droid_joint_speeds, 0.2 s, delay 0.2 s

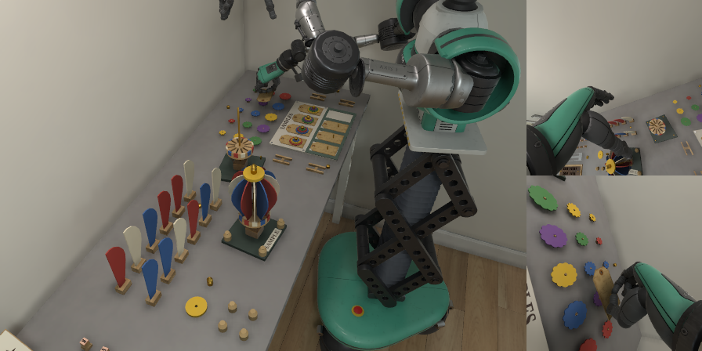R joints 6 49 -15 89 36 -41 -11, 501 -414 70, 13 -31 -94, 94 35 2, 0, tips 18 37 106, 19 52 108, 6 44 68, -10 42 60, -21 40 55. L joints 98 14 -61 87 59 -107 61, 499 -15 542, 0 0 -100, -100 0 0, 96, tips 15 12 123, 21 -106 124, 4 -106 125, -13 -107 122, -28 -104 102. Torso joints 373. Base. Camera 343 1046 975, 8 -73 -68, -99 -12 0

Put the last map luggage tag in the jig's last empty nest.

[-0.52, -0.30, 0.33, 0.52, -0.83, -0.49, 0.83, 1.00, 0.000, 0.000, 0.000, 0.000, 0.000, 0.000, 0.000, 0.000, 0.000, 0.000, 0.000, 0.000, 0.000, 0.000, 0.000, 0.00, 0.00, 0.00, 0.00, 0.00, 0.00, 0.00, 0.00, 0.000, 0.000, 0.000, 0.000, 0.000, 0.000, 0.000, 0.000, 0.000, 0.000, 0.000, 0.000, 0.000, 0.000, 0.000, 0.000, 0.000, 0.000, 0.00]
